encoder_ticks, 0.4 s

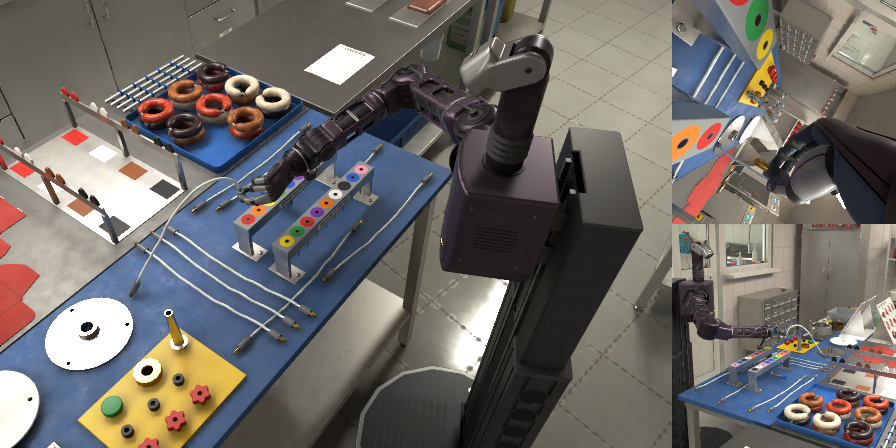R joints 61 62 -82 111 58 -1 -68, 550 -117 185, 95 20 -26, -20 98 0, 10, tips 12 28 105, 19 50 106, 5 52 105, -9 36 47, -18 36 43. Torso joints 752. Base. Camera 189 757 1077, 12 -67 -73, -98 -18 0
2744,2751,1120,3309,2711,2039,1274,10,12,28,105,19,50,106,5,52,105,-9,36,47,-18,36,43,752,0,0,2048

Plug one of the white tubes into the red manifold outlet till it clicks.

2723,2751,1107,3292,2697,2075,1264,0,15,47,98,17,36,100,5,46,103,-9,36,46,-18,35,43,752,0,0,2048
